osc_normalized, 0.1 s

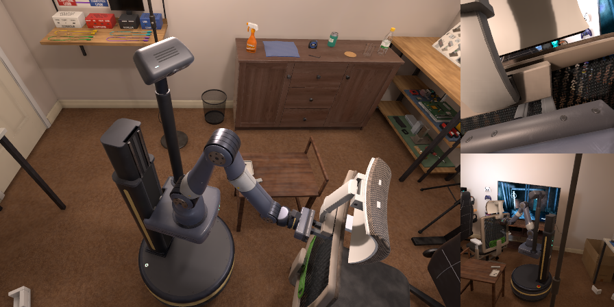R 635 -51 957, 99 -14 5, -14 -99 0, 15. Base. Camera 369 -525 1783, -16 65 -74, 96 27 4

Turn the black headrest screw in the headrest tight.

[-0.080, 0.004, -0.005, 0.000, 0.000, 0.000, 0.73, 0.000, 0.000, 0.000]
